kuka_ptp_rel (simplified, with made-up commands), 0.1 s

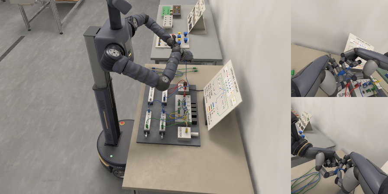R joints 63 4 -78 90 40 -54 59, 485 221 216, -10 39 -92, 81 56 15, 0, tips 18 37 105, 19 58 108, 6 44 68, -9 40 61, -21 40 55. L joints 21 75 -52 110 165 -10 -27, 483 224 198, 8 -91 -41, -99 -11 3, 3, tips 18 -33 107, 19 -57 107, 7 -45 63, -10 -43 56, -22 -42 51. Torso joints 781. Base. Camera 508 -1379 1250, -16 73 -66, 98 17 -4

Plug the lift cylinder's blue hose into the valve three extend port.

L: GRIP(0.0)
